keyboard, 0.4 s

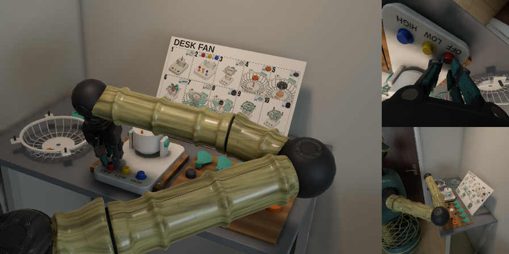R -181 667 1029, 10 91 40, -98 1 22, 19. Camera 1543, 2 49 87, 100 -4 0

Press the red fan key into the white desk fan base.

> f1 z15
